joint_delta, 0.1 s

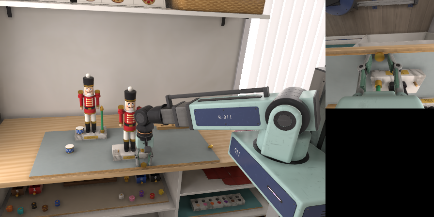R joints 46 72 42 42 0 -72 44, 407 -376 32, 0 0 -100, 100 0 0, 42. Torso joints 698. Base. Camera 585 594 705, -23 -89 -38, -97 23 6

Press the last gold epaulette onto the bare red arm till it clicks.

R500497500500500503500500
